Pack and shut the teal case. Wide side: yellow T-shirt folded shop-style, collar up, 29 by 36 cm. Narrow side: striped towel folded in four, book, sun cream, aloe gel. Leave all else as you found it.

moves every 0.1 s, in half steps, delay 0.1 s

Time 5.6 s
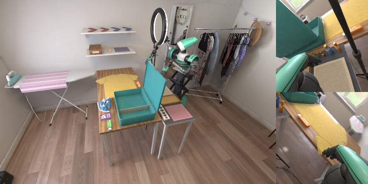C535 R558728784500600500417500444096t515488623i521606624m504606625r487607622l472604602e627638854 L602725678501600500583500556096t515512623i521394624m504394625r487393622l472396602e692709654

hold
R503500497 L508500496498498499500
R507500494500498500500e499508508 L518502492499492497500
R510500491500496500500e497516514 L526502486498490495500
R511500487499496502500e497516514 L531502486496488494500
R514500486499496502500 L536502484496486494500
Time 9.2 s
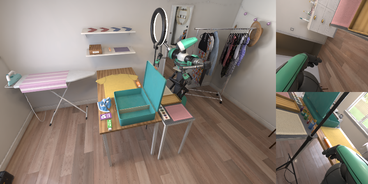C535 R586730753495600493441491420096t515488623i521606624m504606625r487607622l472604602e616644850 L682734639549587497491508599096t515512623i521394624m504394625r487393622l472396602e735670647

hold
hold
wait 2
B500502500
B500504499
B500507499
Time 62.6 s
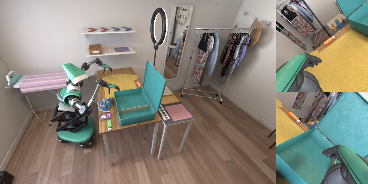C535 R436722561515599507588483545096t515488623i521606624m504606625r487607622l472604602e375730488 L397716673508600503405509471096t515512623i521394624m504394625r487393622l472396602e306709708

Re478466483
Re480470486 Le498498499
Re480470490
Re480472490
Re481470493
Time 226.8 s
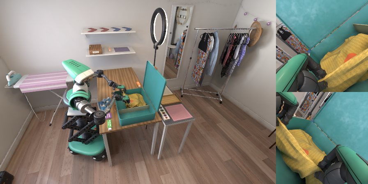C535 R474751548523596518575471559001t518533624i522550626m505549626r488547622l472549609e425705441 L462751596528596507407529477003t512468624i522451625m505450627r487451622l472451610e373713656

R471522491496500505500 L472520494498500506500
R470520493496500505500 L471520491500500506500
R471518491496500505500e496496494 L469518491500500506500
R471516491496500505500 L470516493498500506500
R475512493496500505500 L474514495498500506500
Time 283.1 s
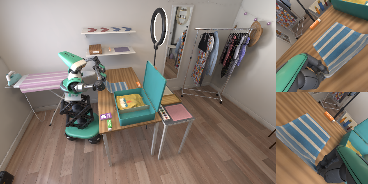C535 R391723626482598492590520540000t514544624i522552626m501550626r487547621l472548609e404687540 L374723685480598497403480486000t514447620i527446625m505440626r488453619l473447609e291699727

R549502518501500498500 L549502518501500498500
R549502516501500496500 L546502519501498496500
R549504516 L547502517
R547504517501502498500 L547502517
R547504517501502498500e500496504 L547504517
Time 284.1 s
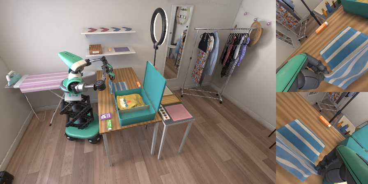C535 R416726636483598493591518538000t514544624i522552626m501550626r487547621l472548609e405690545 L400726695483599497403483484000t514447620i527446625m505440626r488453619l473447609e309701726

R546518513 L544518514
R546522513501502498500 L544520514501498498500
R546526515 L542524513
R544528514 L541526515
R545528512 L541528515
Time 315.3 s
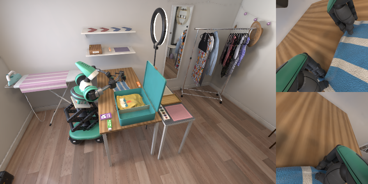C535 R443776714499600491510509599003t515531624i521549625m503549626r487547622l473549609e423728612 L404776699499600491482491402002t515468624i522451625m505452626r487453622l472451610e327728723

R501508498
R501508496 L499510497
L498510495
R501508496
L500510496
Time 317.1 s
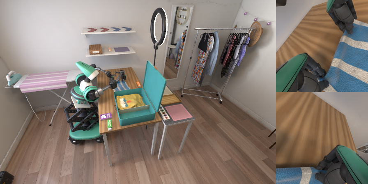C535 R445770710499600493509507599003t515532624i521549625m503549626r487547622l473549609e427725608 L405770695498600493482493402002t516468624i522451625m505452626r487453622l472451610e330720721

R510466478502498501500 L508466478502498501500
R509476482502498501500 L507474481502498501500e512458479
R506488489 L503486491t505459479
R501494496
L500500500
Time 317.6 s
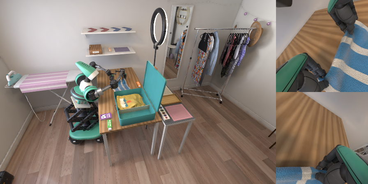C535 R447762705499600495506505600003t515532624i522549625m503549626r487547622l473549609e430722602 L407761690499600495483495402002t515468624i522451625m505452626r487453622l472451610e333709716

hold
hold
Re497492501
Re496482500
Re494476498
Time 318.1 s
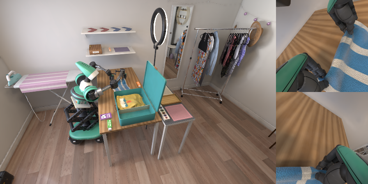C535 R447761706499600495506505600003t515532624i522549625m503549626r487547622l473549609e430721602 L408761690499600495482495402002t515468624i522451625m505452626r487453622l472451610e333709716

Re494476500
Re491472501
hold
hold
hold
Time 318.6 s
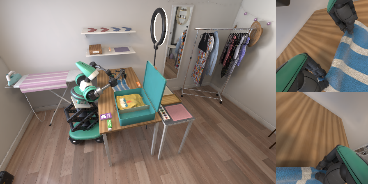C535 R447761706499600495506505600003t515532624i522549625m503549626r487547622l473549609e428715602 L407762690499600495482495402002t515468624i522451625m505452626r487453622l472451610e333709716

hold
hold
R500500500
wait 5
R503490493 L501490492500498500500e505486491
R506482485503498499500 L504482484503498499500e505474487
R508472478504496500500 L507474477e513466477
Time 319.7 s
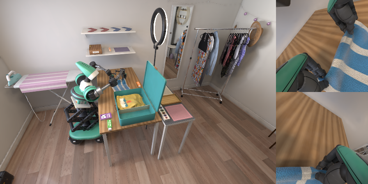C535 R447760705499600495506505600003t515532624i522549625m503549626r487547622l473549609e428715602 L408760689499600495483495402002t515468624i522451625m505452626r487453622l472451610e334708716

R509472471504496500500 L509472471504498500500e518468475
R511472470504496500500 L512472468506498500500
R512476468506496500500 L511478466506498500500e526474469
R513482466506498500500 L511484464504498500500e521466465
R514486463506498500500 L512486462505500498500e524472464
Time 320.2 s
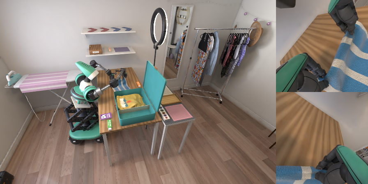C535 R450754697500600500503500600003t515532624i522550625m503549626r487547622l473549609e432711592 L411754682499600500485500401002t515468624i522451625m505452626r487453622l472451610e339700709

R515488461506496500500 L513488460507500498500e527482467
R515492459506496500500 L513492458507498498500e532488467
R517492459506498500500 L514492456507498498500
R515494459509498499500 L514494456507500498500
R515498461509496499500 L513498458507500498500
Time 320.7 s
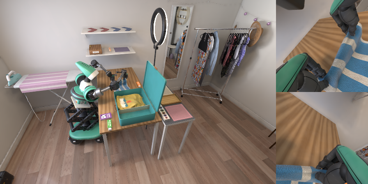C535 R454751687500600506500494600003t516532624i522550626m503549626r487547622l473549609e437711579 L415751670501600507486507401002t515467624i522450625m505452626r487453622l472451610e347695699

R515502461506496500500 L513502460506498500500
R515508461506496500500 L511508459506498500500
R515512459508496501500e508514450 L511512459507498498500
R515516459508496501500e507514453 L511516459509498499500
R515520461508496501500 L511520459509498499500
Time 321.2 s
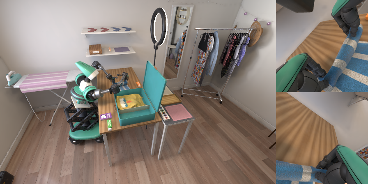C535 R458753676500599514497486599003t516532624i522550626m503549626r487547622l473549609e440715566 L419753660501599514488514402002t515467624i522450626m505451626r487453622l472451610e356694689

R514524463508496501500 L512524462507498498500
R514524467508496501500 L511524466507496498500e534526472
R514526469506496500500 L510524467507496498500e536538479
R511528470506496500500 L509526469506498500500i496524487
R510530472506496500500 L509532471506498500500
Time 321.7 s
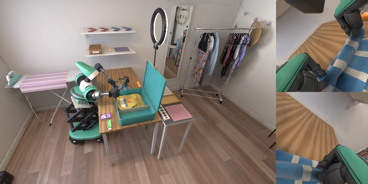C535 R462759667498598521493479598003t516533624i522551626m503550627r487547622l473549609e441721554 L422760650502598521491521403002t515467624i522450626m505451626r487453622l472451610e365700680

R512532474506498500500 L508532473507496498500
R507530481506498500500 L506528479
R505522487 L503522486504498500500
R505512493502498501500 L500514494
Le500496494
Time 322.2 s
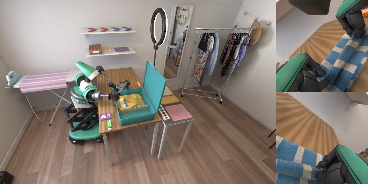C535 R464767661498597525491475596003t516533624i522551626m503550627r487547622l473549609e441727547 L424767645502597526494526404002t515467624i522450626m505451626r487453622l472451610e371705672

hold
hold
hold
hold
R502500501t504540480 L500500500497500501500t505461481i496524488m501513492
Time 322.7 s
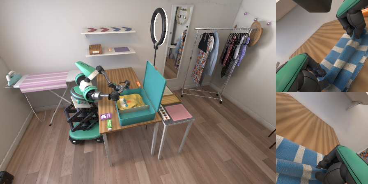C535 R464767661497597525491475596003t516533624i522551626m503550627r487547622l473549609e441727547 L424767644502597526494526404002t515467624i522450626m505451626r487453622l472451610e371705671

R501500498498502499500t502529488i498486494m502496496r499507501l498507501 L499498497497502501500t503472489i498513494m500504496r499493501l499494501
R502500494496502499500t500505498i500509501m501513499r499521502l497518502 L500500496496502500500t501496498i499492500m500486499r499483501l498484501
R503500493496502499500t499486500i499521500m501522499r499529501l499525500 L500500494494502500500t499515501i500477500m500473502r500475500l499477500
R502500494496502500500t499481501i499524499r500519500l501518499 L501500492t499520501i499478500m501479500r501483500l501478499e501510509
R502500494494500500500t499482500i499519497m500515499r502508498 L503500493496502500500t499519501i499481498m500486499r502491499
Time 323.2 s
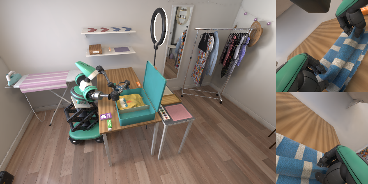C535 R464767660498597523492477597023t516528624i522565627m504566626r486571624l471570610e441727546 L424767643502597522492523403024t515472624i522434626m504431627r487432622l470431610e371705672

R503500493494500500500t500493500i500508499r501503498l501506499 L502500494494502500500t500507500i499493499m500496498r501494499
R501498492496502500500t500499500i500501500m500504500 L502498494494502500500l501498499
R501500492494502500500t500501500 L501500492496502500500t500499500i500501501
R501500492r500501500 L501500492496500500500i500501500
R503500493496502499500t500501500e498488499 L501500492496500500500r500499500
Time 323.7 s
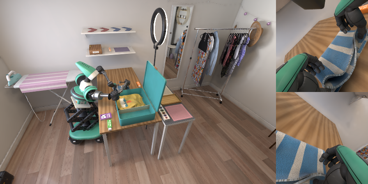C535 R465767657498598518493482598045t515517624i521577625m504577625r487576621l472578609e441726547 L425768641502598518491518402045t515483625i521423626m504424625r488424621l472422609e371707673

R503502493494502500500 L503500493496502500500
R500498494 L500500494496502500500
R500500496496500499500 L500500496496500500500
R501500498498500499500
hold
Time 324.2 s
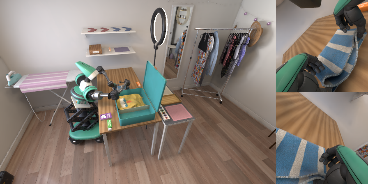C535 R466768656499599514494486599044t515517624i521576625m504577625r487577622l472578609e440724546 L425768639501599514490514401044t515483625i521424625m504424625r488423621l473422609e371707673

hold
R498498499
L501500498
R503498493496502500500 L503500493496502500500
R506498485490502498500 L506498485491502501500
R508498479487504500500 L510498480487502501500
R510498474485506499500 L511498476485504501500
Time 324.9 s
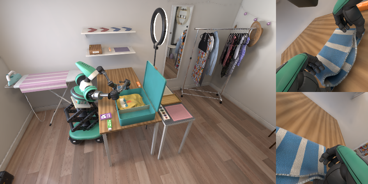C535 R466768654499599511495489599044t515517624i521576625m504577625r487577622l472578609e440723546 L426768637501599511489511401044t515483625i521424625m504424625r488423621l473422609e372708673

R512498474485506499500 L511498476485504501500
R510494480485506499500 L510494480487506501500
R506486483487508500500 L508486484489508502500
R504478484489508500500 L505476487489508502500
R503470486491508501500 L502472490491508501500
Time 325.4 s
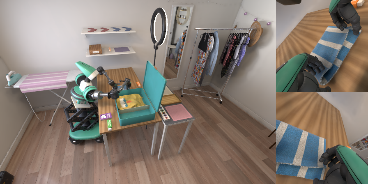C535 R469766647500600498501502600044t515517624i521576625m504577625r487577622l472578609e440720546 L429766631499600498484498401044t515483625i521424625m504424625r488423621l473422609e372709673

R504468489494508500500 L502468494496510500500
R503468493497508501500e496482499 L501468498497510501500
R500470494499508502500e493482497 L498470499498508499500
R498468495500508500500 L496470499500508500500e487474500
R498474495498506499500 L494472500500508500500e484466496
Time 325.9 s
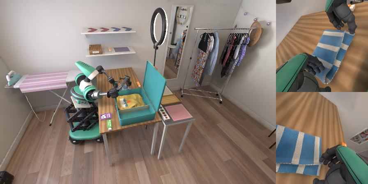C535 R470758645499600494509507599044t515517624i521576625m504577625r487577622l472578609e438715546 L429758629498600493476493403044t515483625i521424625m504424625r488423621l473422609e371706674

R497466497500506500500 L493466502500508500500e484466498
R495468496500506500500 L491470501500508500500
R496472499 L492472504500508500500
R496480499500502500500 L494480504
R498490499 L497490501500502500500
